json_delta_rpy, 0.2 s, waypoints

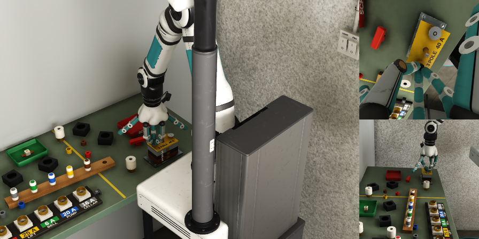R 421 -83 95, 0 0 -100, -78 62 0, 6, tips 0 -11 146, 112 -36 130, 7 10 147, -7 8 146, -112 -36 130. Base. Camera -748 928 1250, 59 -57 -57, -70 -71 -1

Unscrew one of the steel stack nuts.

{"arm": {"position": {"x": -0.7, "y": -1.5, "z": 2.3}, "rotation": {"roll": -0.1, "pitch": 0.1, "yaw": -2.6}, "grip": 0.08, "thumb": {"thumb_x": 0.0, "thumb_y": 0.0, "thumb_z": 0.5}, "index": {"index_x": 1.6, "index_y": -0.4, "index_z": -1.7}, "middle": {"middle_x": -1.2, "middle_y": -1.4, "middle_z": -1.0}, "ring": {"ring_x": -3.0, "ring_y": 10.5, "ring_z": 4.9}, "little": {"little_x": -1.7, "little_y": -0.6, "little_z": -1.8}}, "base": {"forward": 0.0, "left": -0.1, "turn_left": 0.0}}
